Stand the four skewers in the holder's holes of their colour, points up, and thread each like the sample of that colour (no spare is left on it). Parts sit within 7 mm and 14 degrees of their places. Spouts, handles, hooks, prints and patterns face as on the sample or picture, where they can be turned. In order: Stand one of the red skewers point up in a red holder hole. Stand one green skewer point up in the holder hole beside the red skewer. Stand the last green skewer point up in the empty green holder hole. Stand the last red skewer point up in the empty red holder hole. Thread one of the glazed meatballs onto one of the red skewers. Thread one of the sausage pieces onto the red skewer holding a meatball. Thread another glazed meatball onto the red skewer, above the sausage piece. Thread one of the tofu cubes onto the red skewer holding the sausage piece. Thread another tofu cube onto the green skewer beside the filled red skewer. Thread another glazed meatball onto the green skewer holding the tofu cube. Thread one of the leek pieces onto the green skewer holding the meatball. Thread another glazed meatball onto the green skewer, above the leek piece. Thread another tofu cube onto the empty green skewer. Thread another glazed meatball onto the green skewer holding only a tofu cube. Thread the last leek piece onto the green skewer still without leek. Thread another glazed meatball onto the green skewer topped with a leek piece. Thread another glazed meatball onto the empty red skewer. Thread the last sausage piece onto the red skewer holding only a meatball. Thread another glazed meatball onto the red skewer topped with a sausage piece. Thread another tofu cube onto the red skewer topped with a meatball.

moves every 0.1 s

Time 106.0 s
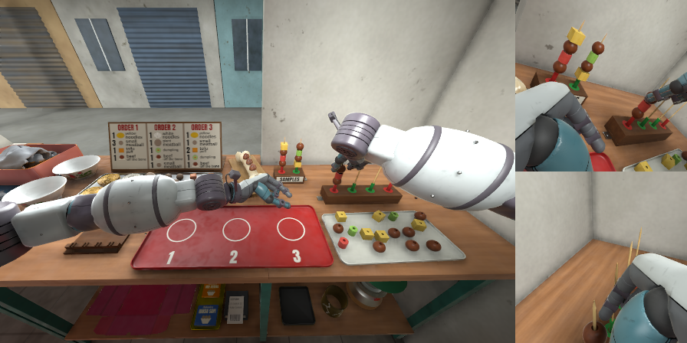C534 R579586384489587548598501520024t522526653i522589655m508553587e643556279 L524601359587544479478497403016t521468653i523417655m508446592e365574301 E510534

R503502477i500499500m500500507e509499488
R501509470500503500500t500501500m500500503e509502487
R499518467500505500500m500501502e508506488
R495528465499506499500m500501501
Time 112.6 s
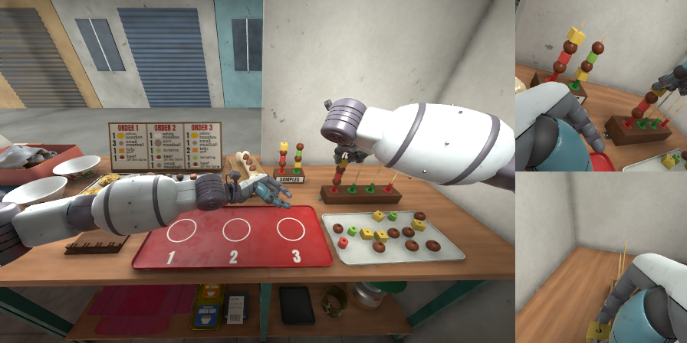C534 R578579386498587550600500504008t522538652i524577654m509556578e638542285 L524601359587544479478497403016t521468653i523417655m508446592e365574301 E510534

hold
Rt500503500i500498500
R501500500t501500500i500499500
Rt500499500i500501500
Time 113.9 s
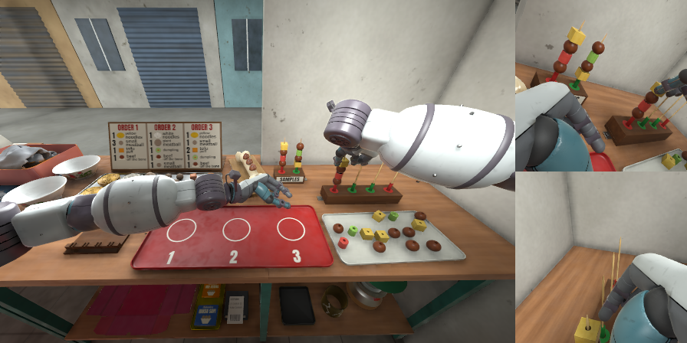C534 R579579381497587550600500505023t521528653i522588654m509555588e641541283 L524601359587544479478497403016t521468653i523417655m508446592e365574301 E510534

R518510473500492500500m500499505
R527520473500488500500m500500502e536507452
R536529474499484500500m500500502e539509441
R539532475500482501500e539509432
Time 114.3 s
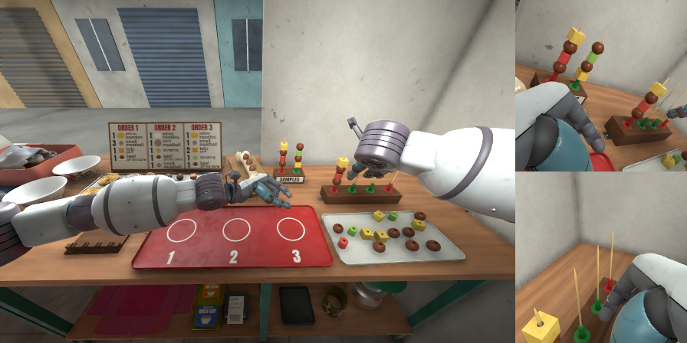C534 R590587371489587548597500522023t521528653i522588654m509554592e653544267 L524601359587544479478497403016t521468653i523417655m508446592e365574301 E510534

R541534475500481500500
R540535475500481500500
R540535476500481500500
R539534477500481501500
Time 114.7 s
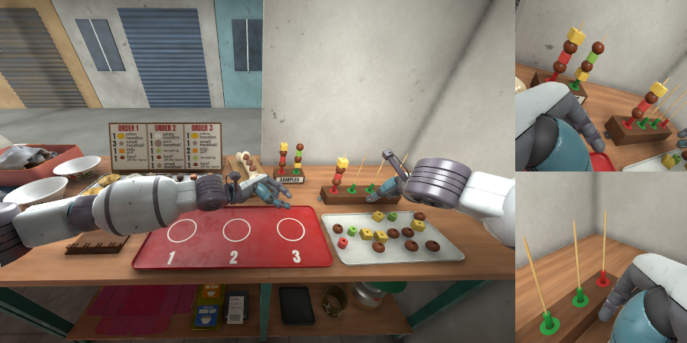C534 R605602362477587543588500547023t521528653i522588654m509554593e665549239 L524602359587544479478497403016t521468653i523417655m508446592e365575301 E510534

R533532482501484501500
R524529488501487500500
R512523495500492500500
R504516500
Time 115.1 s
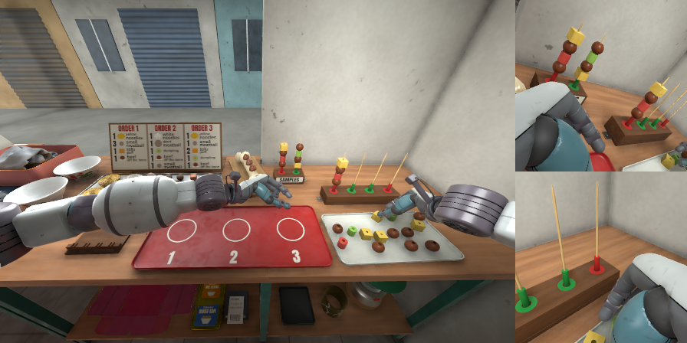C534 R613612357470587539580500560023t521528653i522588654m509554593e669550223 L524602359587544479478497403016t521468653i523417655m508446592e365575301 E510534

R500508502
hold
hold
hold
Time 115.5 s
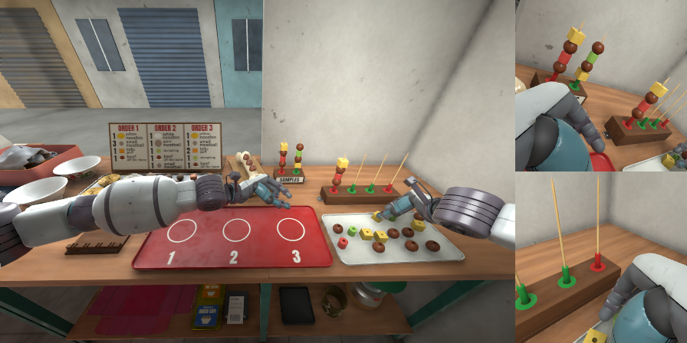C534 R613614358470587539580500560023t521528653i522588654m509554593e669551223 L524602359587544479478497403016t521468653i523417655m508446592e365575301 E510534

R500509503t500502500i500498500e500499504
R499518505t500504500i500497500
R498519505
R498512503t500503500i500497500
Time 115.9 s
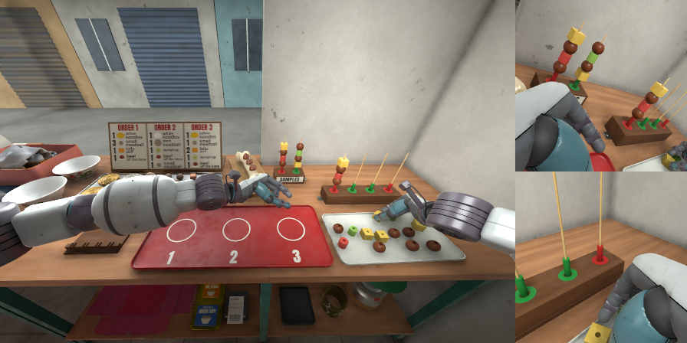C534 R612619359470587539580500560018t521531653i522586654m509554593e669551225 L524601359587544479478497403016t521468653i523417655m508446592e365574301 E510534

Rt500503500i500497500
R500501500i500497500
Rt500503500i501497500
Rt500503500i501497500
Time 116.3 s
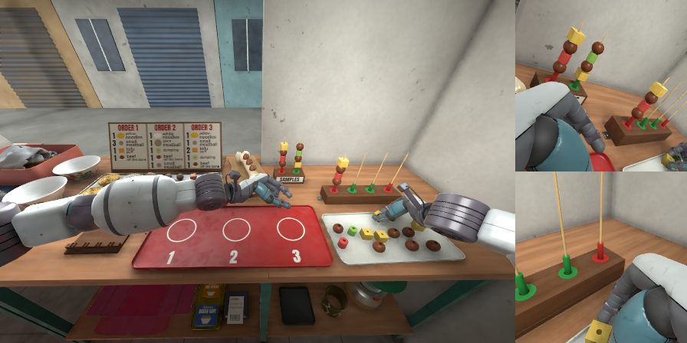C534 R612619359470587539580500560013t522534653i523582654m509554593e669551226 L524601359587544479478497403016t521468653i523417655m508446592e365574301 E510534

Rt500503500i500497500
Rt500498500i499500500
Rt500501500i500499500
R500499500t500505499i501495499m500500496
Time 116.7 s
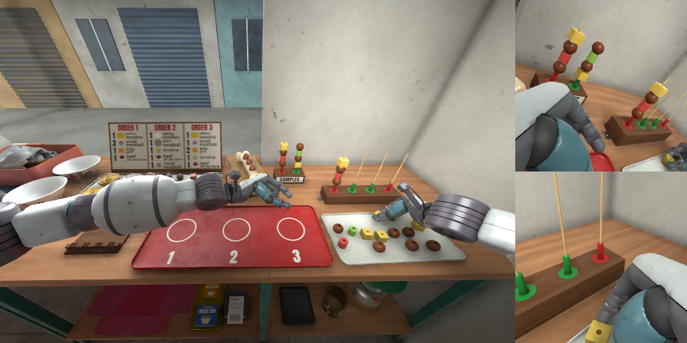C534 R612619359470587539580500560013t522534653i523582655m509554593e669551226 L524601359587544479478497403016t521468653i523417655m508446592e365574301 E510534

R500496500t500508499i501493499
R499490500m500500496
R498480502501501500500i501494499m500500496
R496470504500503500500t501507498i501493498m500500496
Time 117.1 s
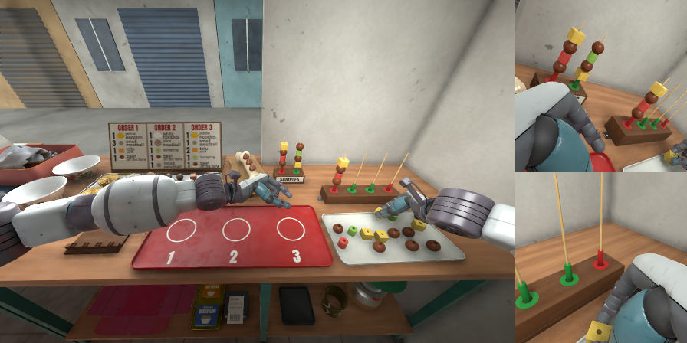C534 R612614360471587540581500559009t521537653i524579655m509555587e669551225 L524601359587544479478497403016t521468653i523417655m508446592e365574301 E510534

R493462509500506500500m500500496e498491514
R489457513500510500500m500500496e496489524
R487455517500512500500e492489534
R485454519499514500500t501506499m500500496e490489540
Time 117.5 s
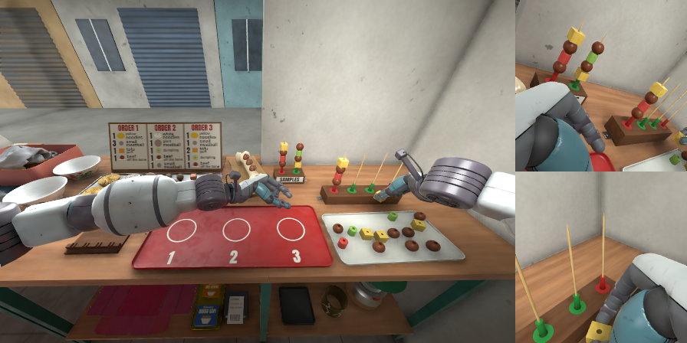C534 R608597365476586544588500548008t521538652i524578654m509555582e667547234 L524601359587544479478497403016t521468653i523417655m508446592e365574301 E510534

R486453521499514499500e488488543
R485454520500515499500e485486545
R485454520500515499500m500501498e483485545
R485454520500514500500e480482545
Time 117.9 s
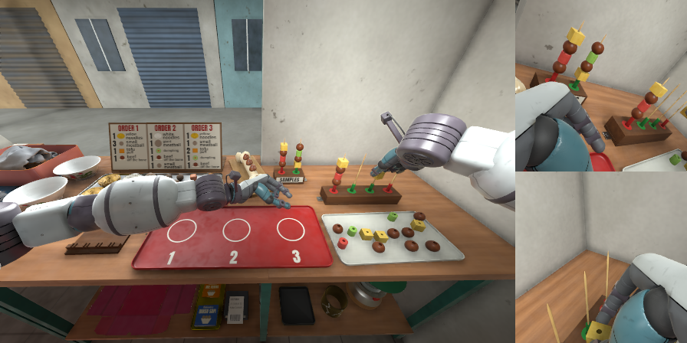C534 R603579373485586548596500529008t521538653i524578654m509555579e661542251 L524602359587544479478497403016t521468653i523417655m508446592e365574301 E510534

R486456520499513500500
R488460518499513500500
R490470513500510499500
R494480509500506499500
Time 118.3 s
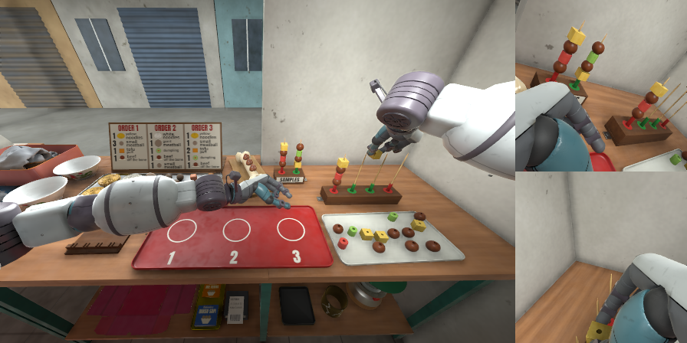C534 R599565379493587549599500514008t521538653i524578654m509556579e654536265 L524602359587544479478497403016t521468653i523417655m508446592e365574301 E510534

R497491504500503499500
hold
hold
hold
hold
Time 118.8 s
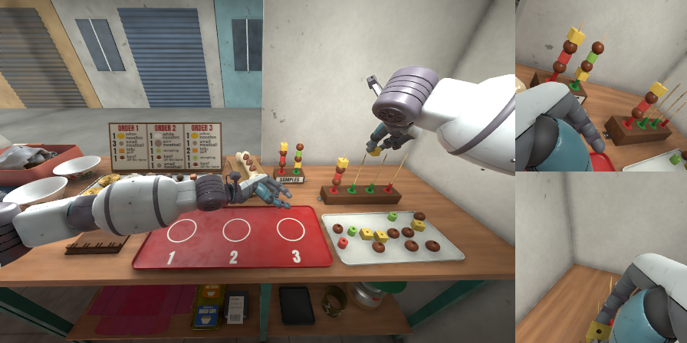C534 R598563380494587549599499513008t521538653i524578654m509556579e652535268 L524602359587544479478497403016t521468653i523417655m508446592e365575301 E510534

R500501504
R500501509500500501500e497496504
R499502515
R498502518500500501500
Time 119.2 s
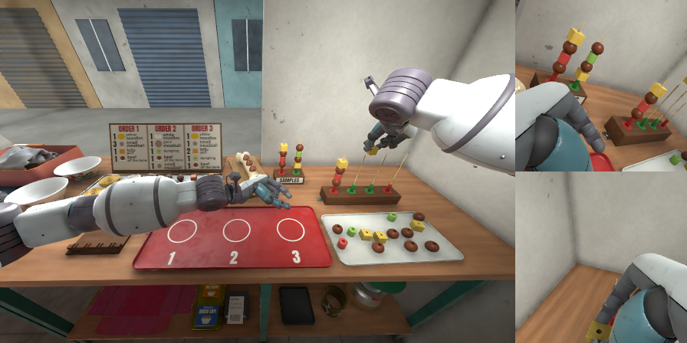C534 R598564384493587549599500513008t521538653i524578654m509556579e651535270 L524602359587544479478497403016t521468653i523417655m508446592e365575301 E510534

R498507515500500501500
R499507510t502505499
R500509503
R500509500
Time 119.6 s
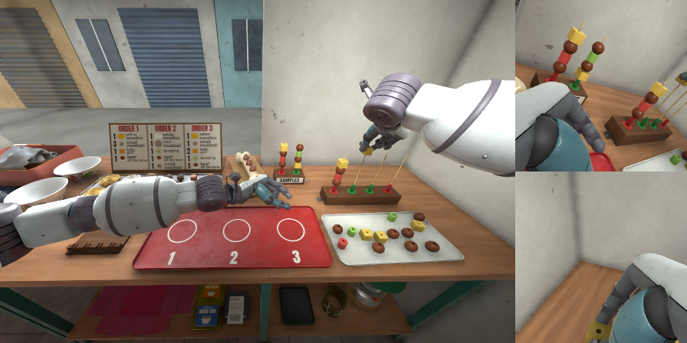C534 R597567388493587549599501513008t522538653i524578654m509556579e649537272 L524602359587544479478497403016t521468653i523417655m508446592e365575301 E510534

R500510499
R500510500
R500512500
R500514500
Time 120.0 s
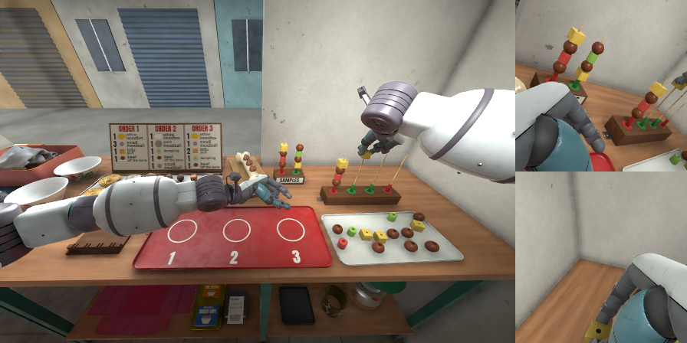C534 R597571388493587550599501513008t523538653i524578654m509556579e649539272 L524602359587544479478497403016t521468653i523417655m508446592e365575301 E510534

R501516500
R501516500e502503498
R500515501
R500515500
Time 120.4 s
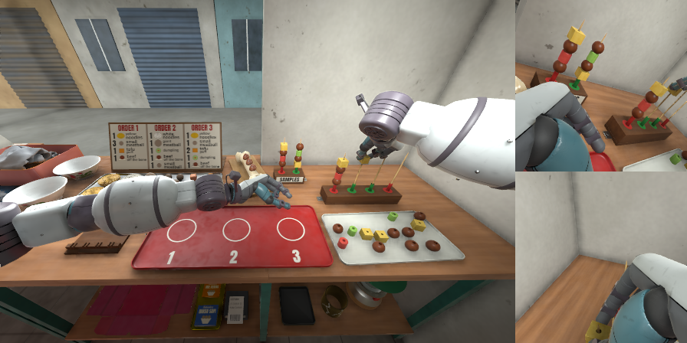C534 R597575387493587550599501513008t523538653i524578654m509556579e650539272 L524601359587544479478497403016t521468653i523417655m508446592e365574301 E510534

R499515500
R500516500
R500515501
R500515501
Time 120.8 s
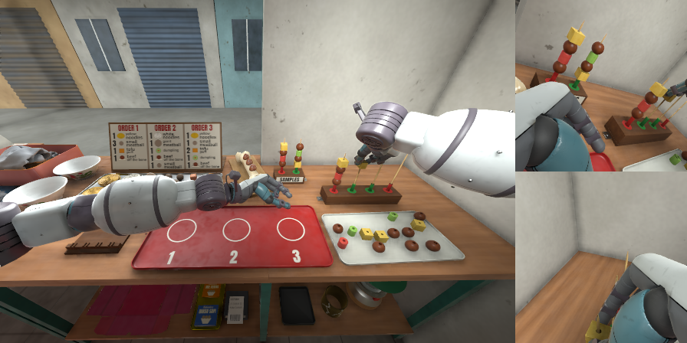C534 R597581387493587550599501513008t523538653i524578654m509556579e650542272 L524601359587544479478497403016t521468653i523417655m508446592e365574301 E510534

R500516500
R500516500
R500515500e500503500
R500515500
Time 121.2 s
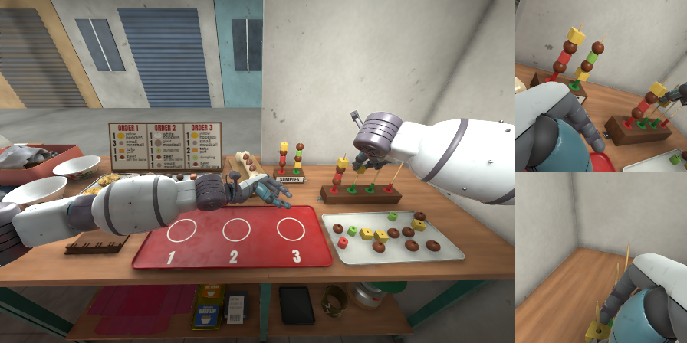C534 R597587387493587550599501513008t523538653i524578654m509556579e650544271 L524601359587544479478497403016t521468653i523417655m508446592e365574301 E510534

R500515500
R500515500
R500515501
R500516501
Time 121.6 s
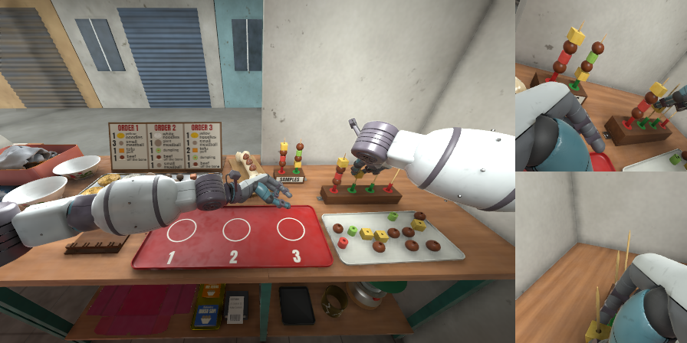C534 R597592387493587549599501513008t523538653i524578654m509556579e650546271 L524601359587544479478497403016t521468653i523417655m508446592e365574301 E510534

R500515501
R500515500
R500515500e499504501
R500515500e499503501
